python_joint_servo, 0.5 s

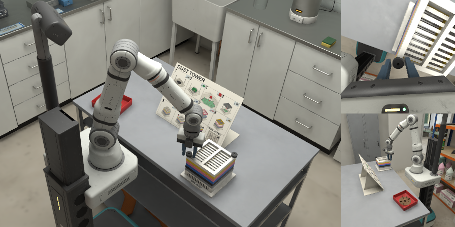R joints 51 8 130 0 41 -77, 292 -285 999, 0 0 -100, 45 -89 0, 35. Torso joints 513. Base. Camera -716 -1026 2283, 58 50 -65, 68 -73 6
arm.servo_j([0.885, 0.142, 2.275, -0.005, 0.724, -1.352])
arm.gripper.move(0.035)
torso.move(0.513)
base.move(0.000, 0.000, 0.000)

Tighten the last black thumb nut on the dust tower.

arm.servo_j([0.886, 0.141, 2.275, -0.003, 0.724, -2.573])
